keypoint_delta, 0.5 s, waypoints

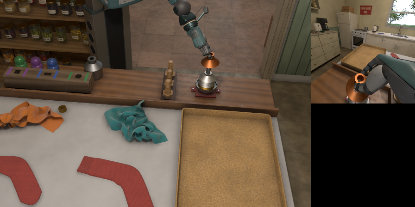R 247 939 1280, 57 82 -2, -4 0 -100, 17, tips 15 24 124, 15 67 126, 7 45 62. Base. Camera 1163, 0 70 72, 100 0 0

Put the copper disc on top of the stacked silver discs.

R500535498498501489500501518t500509498i501492499m500500500 B500500499
